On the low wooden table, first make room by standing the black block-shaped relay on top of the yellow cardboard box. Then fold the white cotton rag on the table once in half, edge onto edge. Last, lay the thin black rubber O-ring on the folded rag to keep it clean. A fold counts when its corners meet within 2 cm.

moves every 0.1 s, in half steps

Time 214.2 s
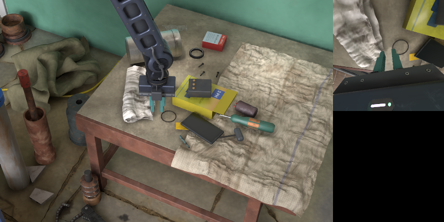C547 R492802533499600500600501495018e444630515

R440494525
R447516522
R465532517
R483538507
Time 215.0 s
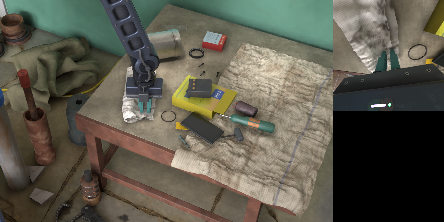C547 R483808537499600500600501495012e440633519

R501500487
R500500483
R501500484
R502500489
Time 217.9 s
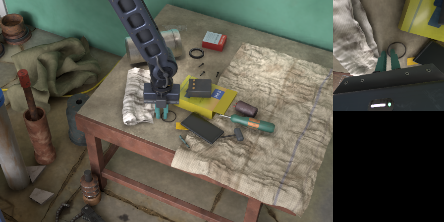C547 R497809531499600500600501495006e445637514

hold
R498502501500500500494
hold
hold
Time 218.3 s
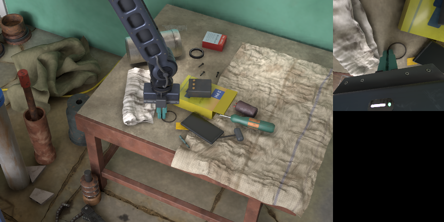C547 R497809531500600500600500495004e445638514

hold
R497500500
R497494500
R499482498
R500464500
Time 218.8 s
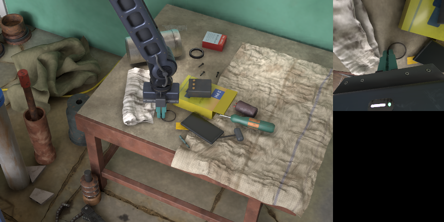C547 R496807531500600500600500495004e445636514

R498452504
R491448509
R488456511
R491470509
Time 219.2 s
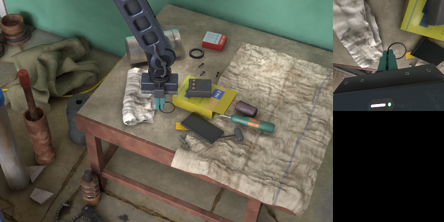C547 R495799533500600500600500495004e444628514

hold
hold
hold
R481498518499500506500
R459496536501500512500
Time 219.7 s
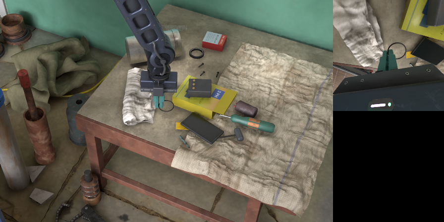C547 R494798533499600500600501495004e443627515

R435494558500500517500
R424494563502500520500
R421498568501500522500e475506527
R426504562501500522500e478514525
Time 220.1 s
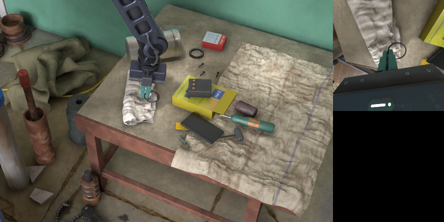C547 R481797544487599501599513495004e439626519

R444520549500500517500e485528520
R465534530501500512500e497538510
R482538515
R493534507501500502510
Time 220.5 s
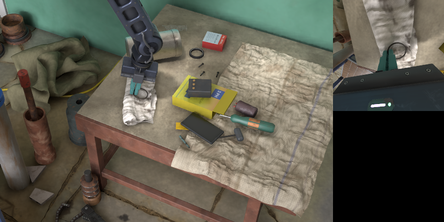C547 R473802551479598500598521495004e437633522

R500520503
hold
hold
hold
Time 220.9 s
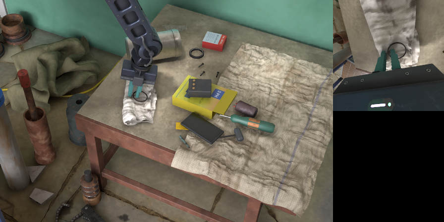C547 R473805552479598501598521495014e438635522

hold
R500480500
R502456499500500500515
R505428494499500496500
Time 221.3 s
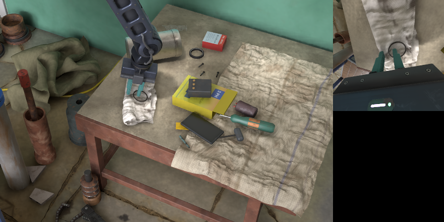C547 R473801552479598501598521495029e437632522

R508416484499500491531
R513410474500500486500
R517414466499500481536e472404498
R521424463499500478500e470414502
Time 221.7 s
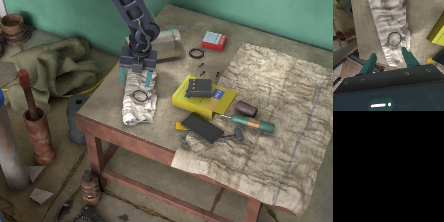C547 R476786548487599501599513495080e434615521

R519436467498500480519e470428502
R515450470498500484500e479446498
R511462478499500488500
R508478487500500493500
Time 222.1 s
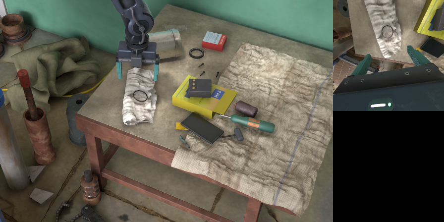C547 R479776542498600500600502495099e430604521

hold
hold
hold
hold
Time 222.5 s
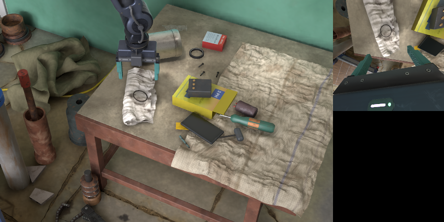C547 R479775541499600500600501495099e430603521

hold
hold
hold
hold
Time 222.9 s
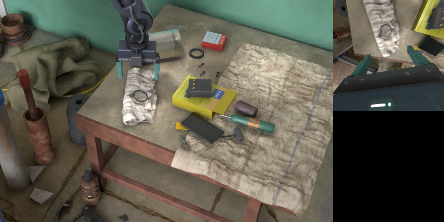C547 R479775541499600500600501495099e430603521

hold
hold
hold
hold
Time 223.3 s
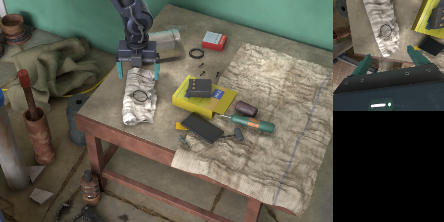C547 R479775541499600500600501495099e430603521

done
